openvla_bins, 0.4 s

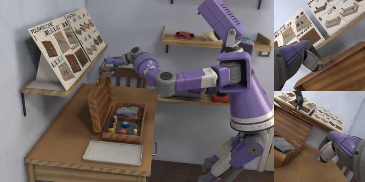R 78 -12 1842, -76 63 17, -65 -72 -23, 15, tips 15 26 124, 15 68 125, 7 44 75, -10 40 66. L -179 -101 1510, -49 78 39, 86 50 9, 14, tips 15 -26 124, 16 -67 126, 6 -44 74, -10 -40 66. Base. Camera 826, 5 -92 -39

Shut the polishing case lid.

128 128 128 128 128 128 41 128 128 128 128 128 128 128 128 128 128 128 128 114 135 129 129 124 127 38 128 128 128 128 128 128 128 128 128 128 128 128 128 128 128
